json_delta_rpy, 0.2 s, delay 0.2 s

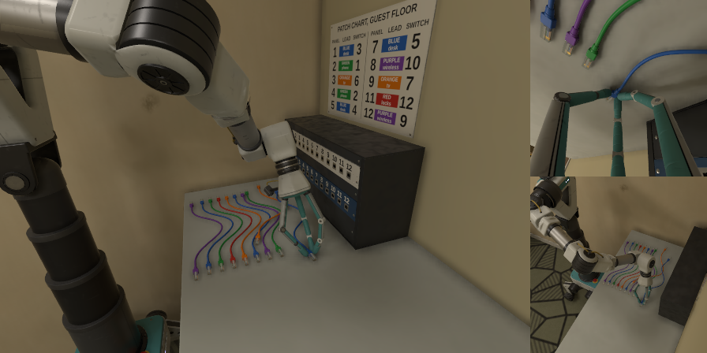R 623 -219 834, 13 -42 -90, 98 19 5, 7, tips 0 -22 199, 4 1 200, -4 0 200. Base. Camera 395 -685 1262, 22 89 -40, 96 -27 -6

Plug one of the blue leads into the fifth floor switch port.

{"arm": {"grip": 0.08, "thumb": {"thumb_x": 0.0, "thumb_y": -1.9, "thumb_z": 0.0}}}
